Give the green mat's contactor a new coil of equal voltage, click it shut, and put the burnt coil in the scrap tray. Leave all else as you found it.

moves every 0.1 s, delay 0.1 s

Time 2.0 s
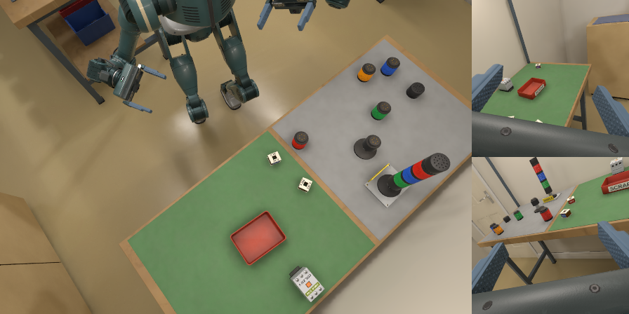C571 R435709374593507464463525410110e378761444 L527658393460509409418540540110e592707475

hold
Re490495504
Re475486510
Re466479514
Re465475514
Re466473513
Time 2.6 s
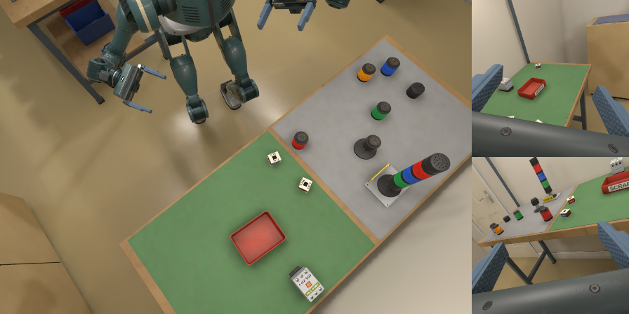C571 R435709374593507464463525410110e365753448 L527658393460509409418540540110e592707475

Re469471511
Re471470509
Re478475507
R500500500
hold
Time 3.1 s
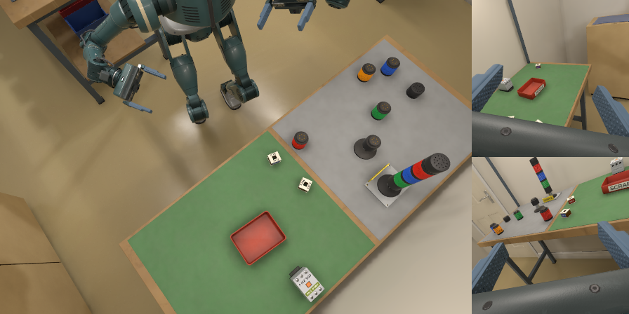C571 R435709374593507463463525411110e353740452 L527658393460509409418540540110e592707475

hold
B501499500
B506496502
B513492505
B520488507
B526483509
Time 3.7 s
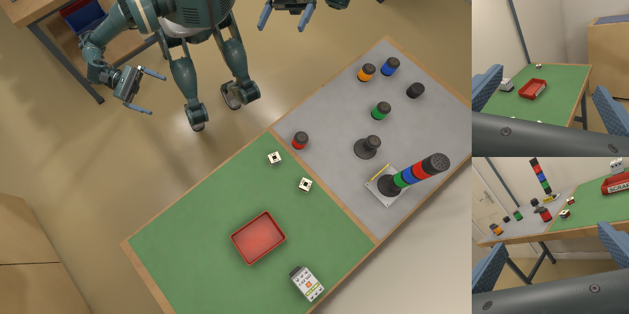C571 R435709370593507464463525410110e353741446 L528658390461509409417540540110e591707471

B533479511
B539476514
B544473515
B548470517
B552467518
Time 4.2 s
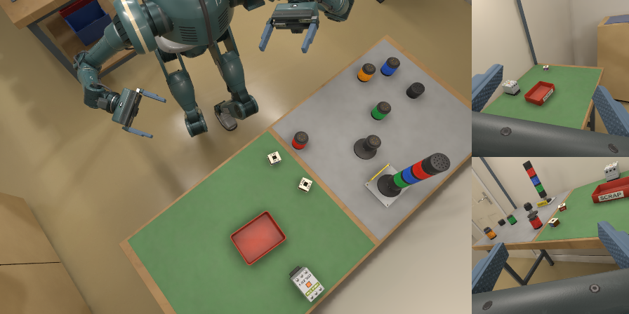C571 R437709346595507468468525409110e351741416 L529658371465509407416540536110e588707453

B556465520
B559464521
B561463521
B562462521
B562462522
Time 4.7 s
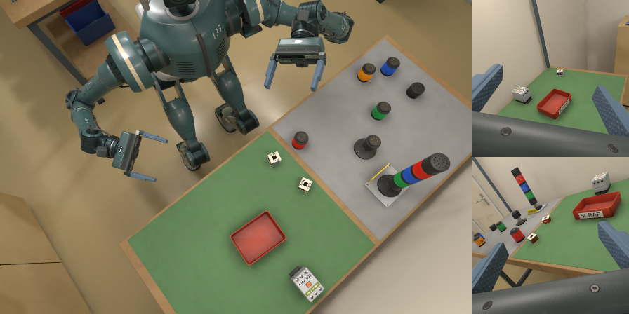C571 R443709309597507476475525407110e352741372 L533658341472509404413540529110e586707427

B562462522
B561463521
B559464520
B556465520
B553467519
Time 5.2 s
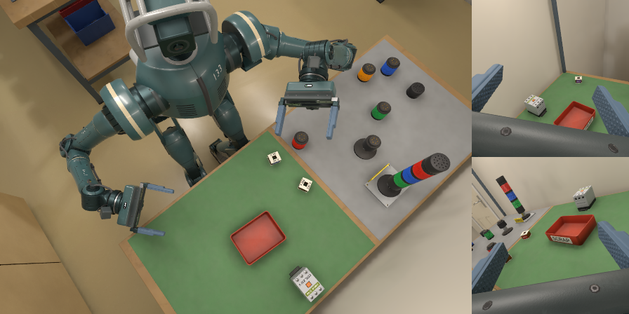C571 R453709268598507484483525405110e357741327 L540658307480509402411540522110e585707400

B548470517
B544473515
B538476514
B533479512
B527483509
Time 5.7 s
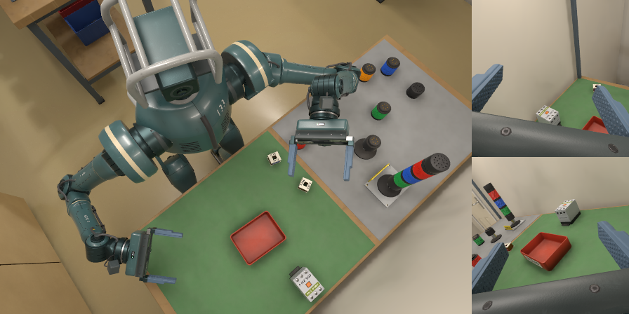C571 R461709244599507489488525404110e362741296 L545658287485509402410540517110e586707381

B520487507
B513491505
B506496502
hold
hold
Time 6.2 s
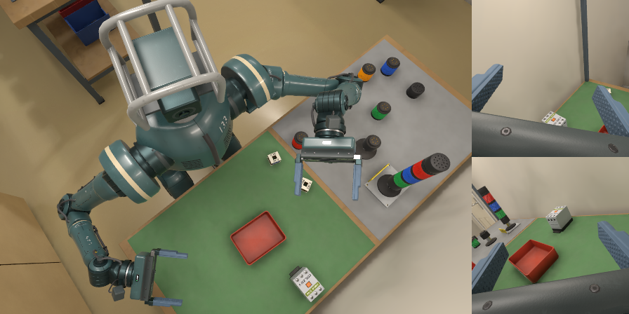C571 R464709234599507491489525404110e364741287 L547658279487509401410540516110e587707375

hold
hold
hold
R510501498498497502486 L503511493504503500486
R522502496496493505500 L505522484509506500500
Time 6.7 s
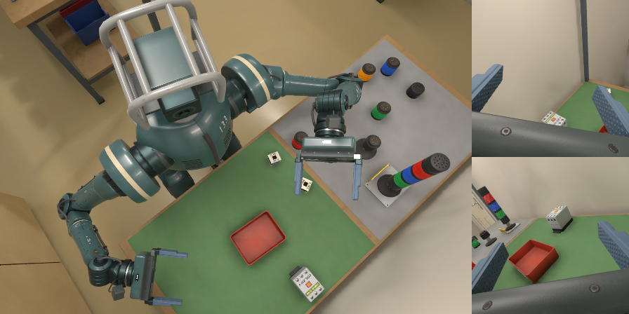C571 R465709235599508492490524403108e364740285 L548659279486511402410540518104e586707375

R534502494495489508500 L508534475513508500500
R539503494494488509500 L509539472515510500500
R539503493494488509500 L510540473515510500500
R536504494494488509500 L509536476514510500500
R531503494494490508500 L507532479512508500500
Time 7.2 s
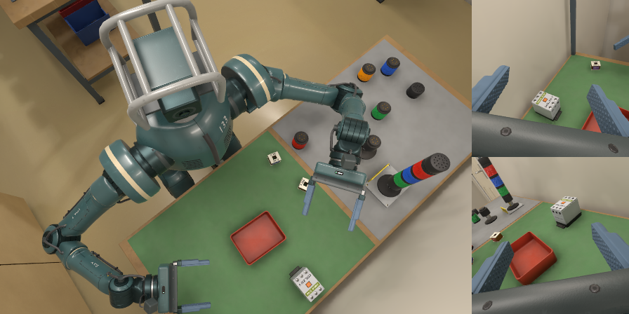C571 R484711232597523512509514401096e367722256 L552678265469535411415532542096e585710367

R525503494495492507500 L506527482511507500500
R522502494496493506500e524493473 L506525484510506500500
R523502494496492505500e535514476 L506524484509506500500
R530503493495490507500e550524473 L508530479511508500500
R537504492494488509500e562519470 L511537475515510500500
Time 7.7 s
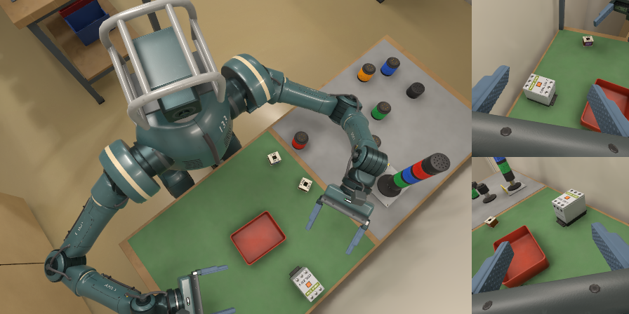C571 R498712229590536524523507403096e383721241 L556693256458550424421522558096e584711357

R542503492493487510500 L511541472516511500500
R542503492493487510500 L510542472516511499500
R541503491493487510500 L507544472515509499500
R540503490492487510500 L503545472514508499500
R540503490492486510500 L497539477509505500500
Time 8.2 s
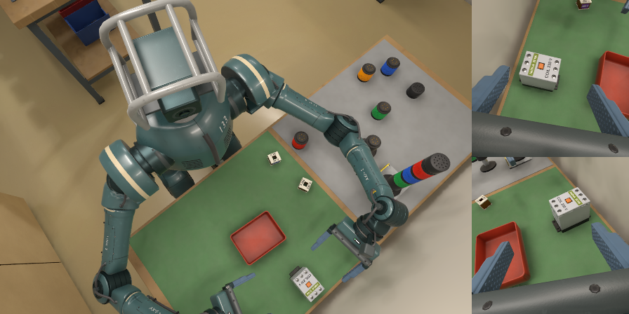C571 R519714224574555539546501411096e417720229 L560715241446568450434503575096e576707336

R540504491493487510500 L492529483504502500500
R542509495493488510500 L494516491
R542515498494489509500
R533519503496493506500 L500500500
R522519506498497502500 L500500500
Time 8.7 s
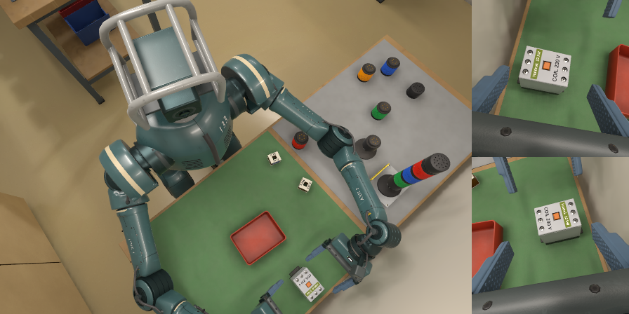C571 R540720223554570546564501423096e447708229 L558723237445570454436500577096e573708332

R511513504
hold
hold
hold
R505514504500500500494 L497509495500500500494
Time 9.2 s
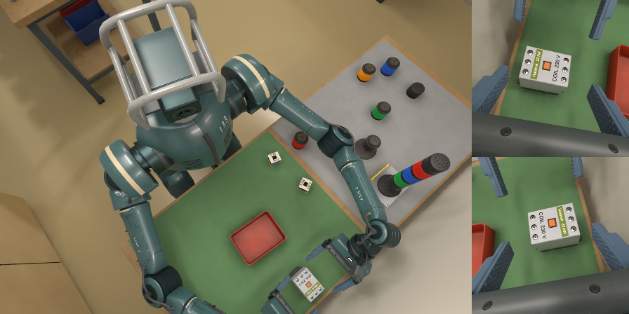C571 R543723224554570546564500423096e449710230 L557723237445570454436500577096e573709332

R512529508 L492519491
R517544512 L488529486
R518548512500500500493 L486531484
R515543511 L486526486
R510532507 L489519489
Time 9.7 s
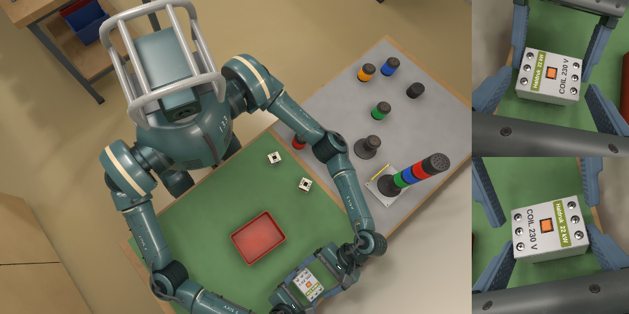C571 R551745230554570546565501424083e453718235 L551737230445570454436500577090e568713328

R504521503 L494509494
R501515501 L497503498500500500460
R500510500 L500500500500500500460
R499510499 L501502500500500500460
L501502500500500500460
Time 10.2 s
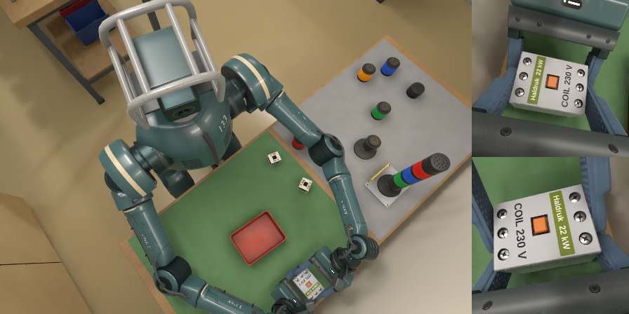C571 R551748231555569547564501424083e453720236 L550738229445570454436500577076e567714327

L501502500500500500490
L500502500500500500490
L500502500500500500490
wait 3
R499511499 L500497500
R499513499 L500493500
R499514500 L500488500
R499515500 L500483500
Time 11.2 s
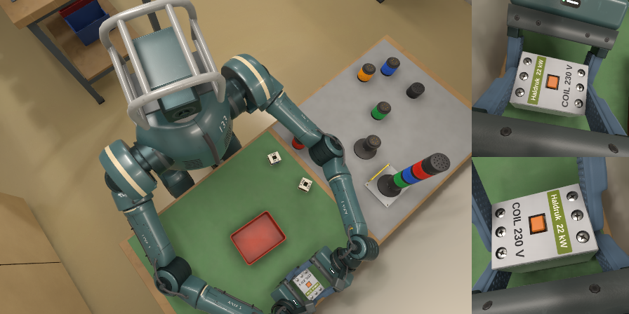C571 R551748231555569547564501423083e453720236 L550736229445570454436501577076e568713327

L501486499
R499513499 L502486499
R497504499 L501477499
R495491497 L502467501
R488473491 L511466508
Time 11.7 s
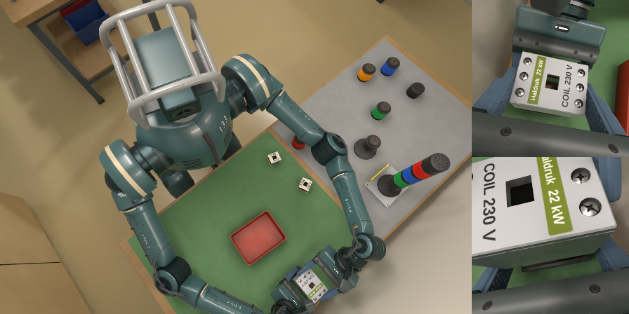C571 R550746230554570547564501423083e453720235 L551723229445570454436500577076e568708325

R481457485 L522471518500500500500
R481458485 L534483528
R488467490 L541495533
R495481495500500500500 L544501536
L543501535
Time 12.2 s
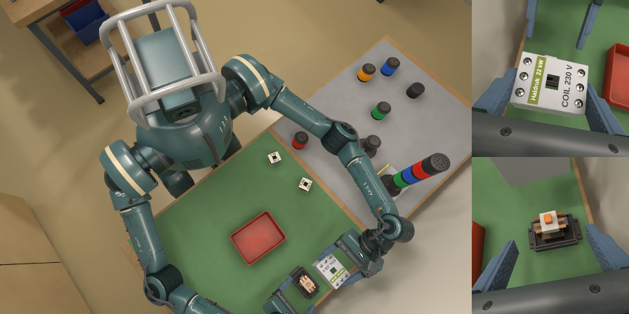C571 R544730225554570546564500423083e449712231 L567717243445570454436500576076e577705336

L536500529
L527500521
L514500511
L504500504
hold
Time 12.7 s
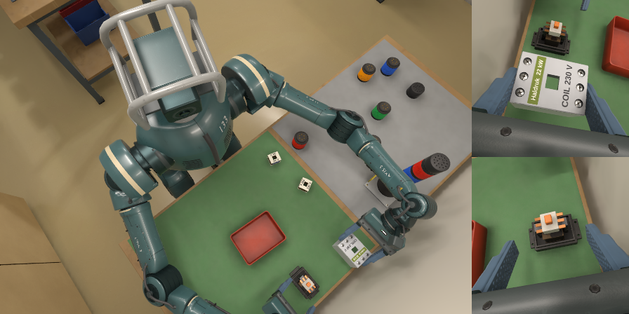C571 R544729224554570546564500423083e449712231 L579717253445570454436500577076e580704343

L500500500
R501501501500500500483
R505506505
R511512510
R516518513
R517521514
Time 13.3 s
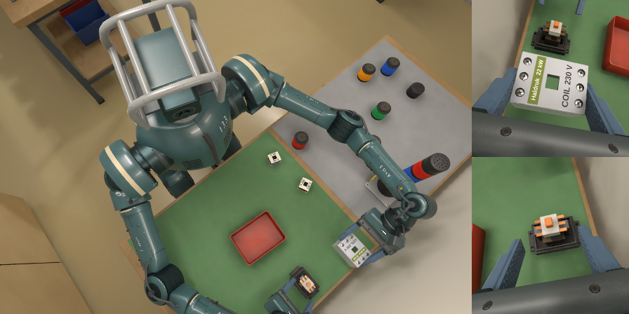C571 R548734228554570546564500423066e451714232 L579717253445570454436500577076e580704343

R514519511
R509515507500500500460
R504508503500500500460
R501504501500500500460
hold
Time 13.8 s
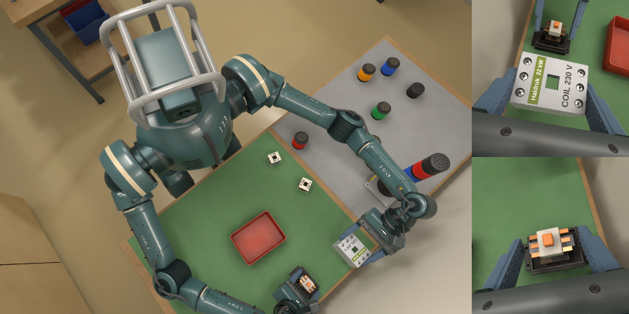C571 R552740231554570546564500423066e454716234 L579717253445570454436500577076e580704343

R500500500500500500460
R500500500500500500460
R500500500500500500490
R500500500500500500490
R500500500500500500490
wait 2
R500494500
R498489499500501500500
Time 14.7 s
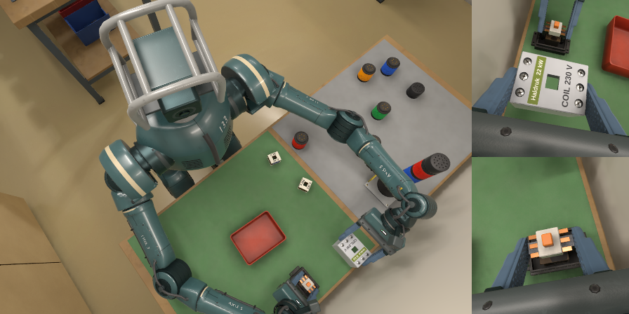C571 R552740231554570546564500423051e454716234 L579717253445570454436500577076e580704343

R492488494500505499500
R485493487500510499500e479508494
R479500481500514500500
R476505479500516500500
R474509478500516500500
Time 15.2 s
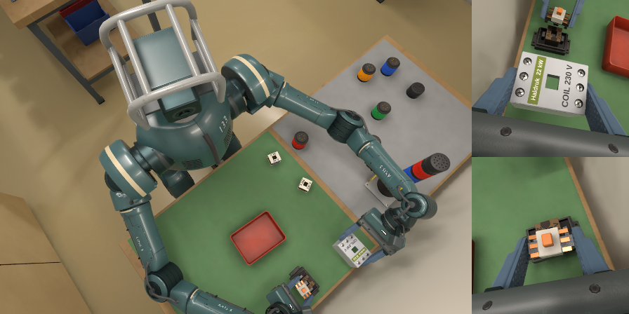C571 R545737225561570537552500414051e442719231 L579717253445570454436500577076e580704343

R475512480500515500500
R483517486500510500500
R492522493500505500500
R498520498500502500500
R499514499
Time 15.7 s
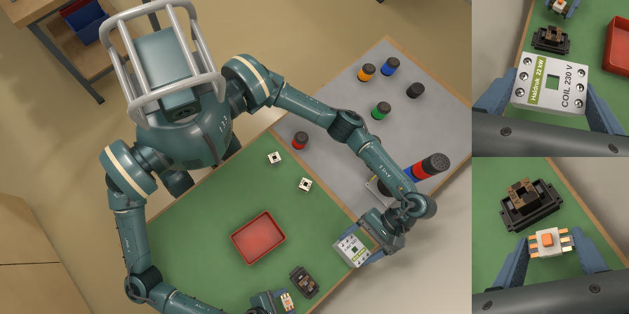C571 R537746218567570525535500406051e432725231 L579717253445570454436500577076e580704343

R500506500
R500503500500500500514
hold
hold
hold
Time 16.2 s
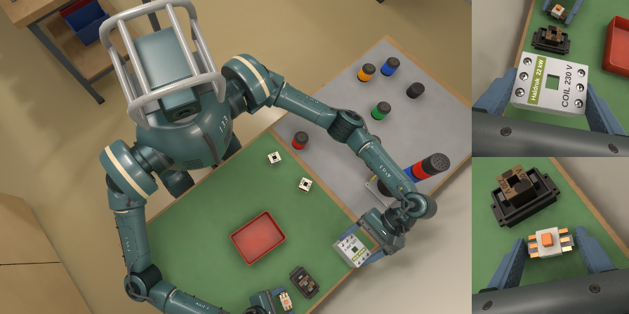C571 R537749218567570524534500406065e431725232 L579717253445570454436500577076e580704343

hold
hold
R497485499
R496471499500499500497
R501463504500494500500
R509466510500487501500
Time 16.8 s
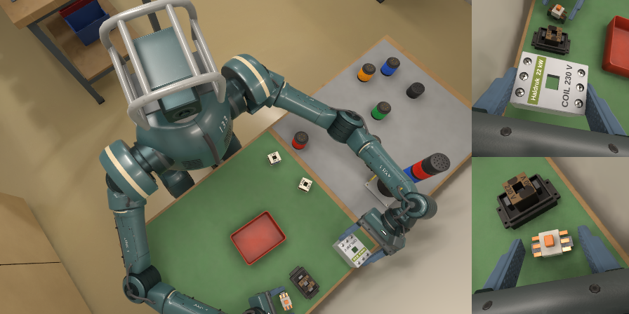C571 R536741218567570525535500406065e432721230 L579717253445570454436500577076e580704343

R517476514499482502500
R520487516499481502500
R518494514499484501500
R513496510499488501500
R507499506500493501500
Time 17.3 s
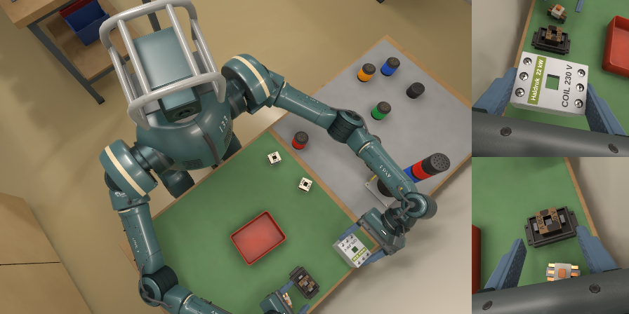C571 R544732225554572543562500422062e449713231 L579717253445570454436500577076e580704343

hold
hold
hold
R508510507500501499486
R516520513
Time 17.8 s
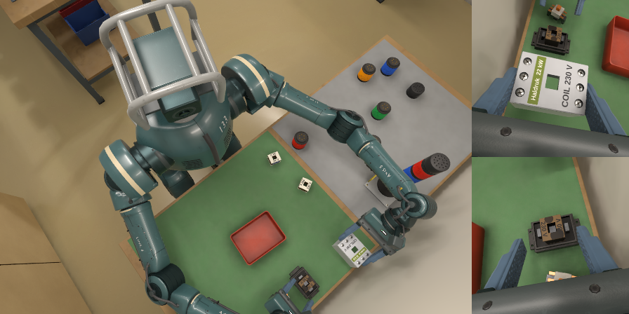C571 R545732226553572544564500423062e450713232 L579717253445570454436500577076e580704343

R518525515500500500500
R513522511500500500460
R507514506500500500460
R502506501500500500460
R500502500
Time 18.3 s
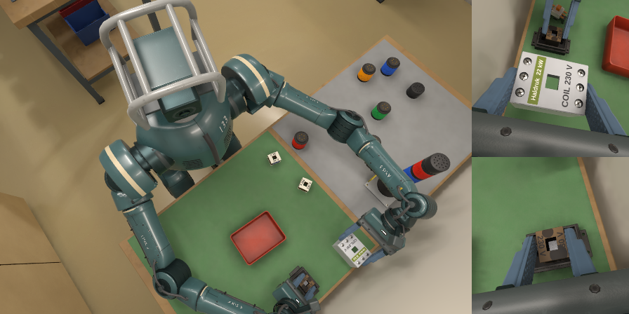C571 R552741231553572544564500423033e454717235 L579717253445570454436500577076e580704343

hold
hold
R500493500
R498484502
R490477510
R478479520
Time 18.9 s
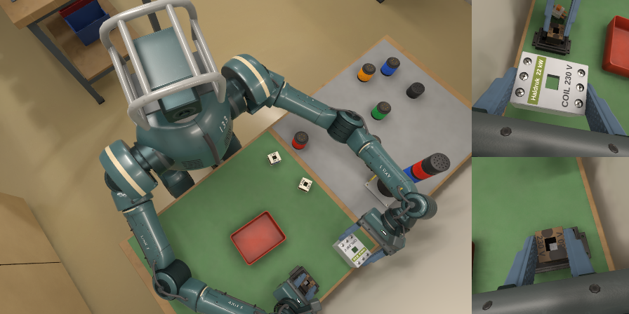C571 R549735234553572544564500423033e452715233 L579717253445570454436500577076e580704343

R468487530
R462495537
R459499540e459517497
R458499540e461514499
R459499540e463512501
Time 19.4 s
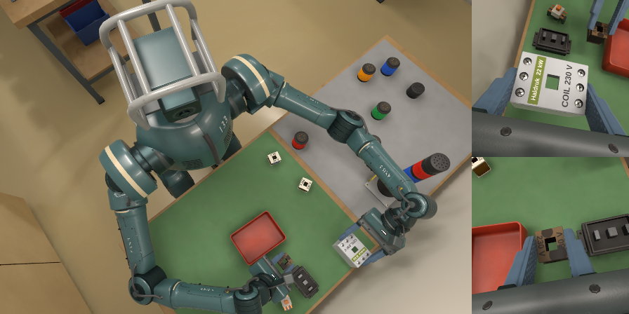C571 R531733251554572544563500423033e432722230 L579717253445570454436500577076e580704343

R460499539
R467500532
R476500524
R487500513
R495499505500499500500
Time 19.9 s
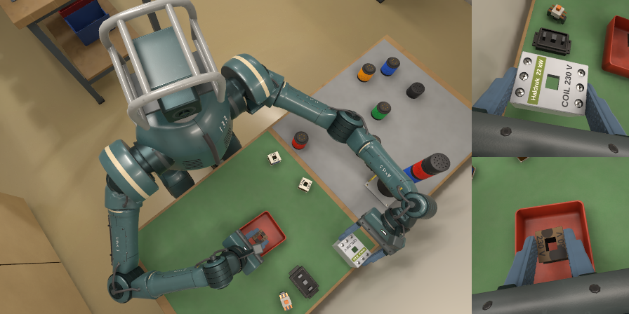C571 R516732265553572544564500423033e419725231 L579717253445570454436500577076e580704343

hold
hold
R501510499
R501519499
R501523499
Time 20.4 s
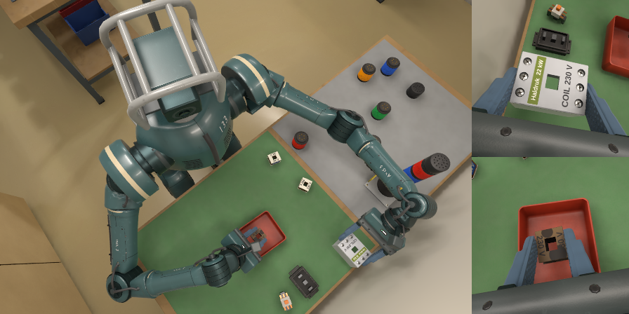C571 R516736265553572545564500423033e418726232 L579717253445570454436500577076e580704343

R501521499
R500517499
R500512500
R500506500
R500502500500500500514
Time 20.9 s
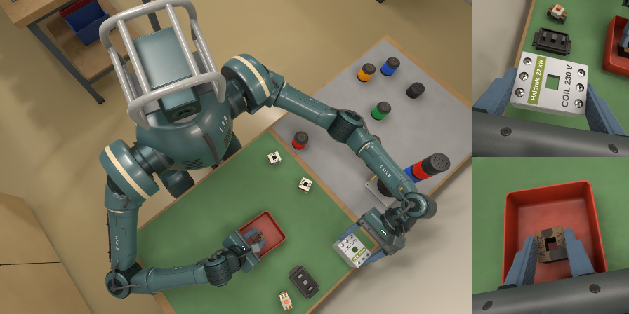C571 R516744265553572545564500423033e416729233 L579717253445570454436500577076e580704343

hold
hold
hold
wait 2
R498486499
R499473500500499500515
